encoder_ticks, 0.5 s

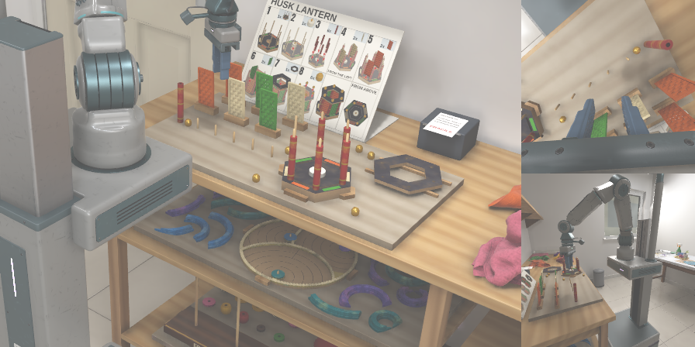R joints -51 39 -56 114 43 50 2, 512 70 194, 1 0 -100, 50 87 1, 36. Torso joints 586. Base. Camera -1044 -1118 1027, 72 49 -50, 58 -81 5
1463,2491,1412,3344,2536,2617,2070,36,586,0,0,2048

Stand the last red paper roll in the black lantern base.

1373,2535,1456,3310,2566,2605,2191,36,585,0,0,2048
